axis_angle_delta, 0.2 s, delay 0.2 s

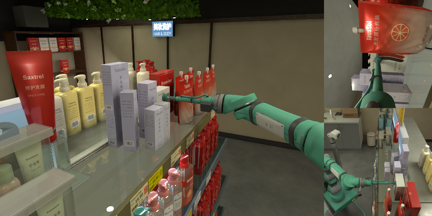R 676 208 1426, 71 71 0, 16 -16 -97, 0. Camera -137 479 1652, 91 -29 -30, -31 -95 -1

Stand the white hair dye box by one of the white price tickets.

position: -0.3 -0.3 1.2; rotation: 0.69 -0.73 0.00 0.3
